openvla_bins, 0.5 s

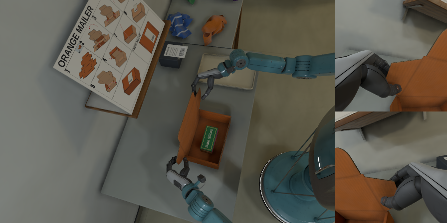R 139 -72 1086, -30 92 24, -85 -37 37, 22, tips 15 27 124, 21 65 125, 4 63 125. L 50 197 1001, 22 -56 80, 97 4 -24, 19, tips 16 -28 125, 21 -63 125, 4 -62 126. Base. Camera 1906, -18 -41 -89

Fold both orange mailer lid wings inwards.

128 126 129 128 128 128 17 127 133 128 128 122 128 128 122 128 127 128 128 128 128 128 0 128 121 128 128 134 128 128 134 128 128 128 128
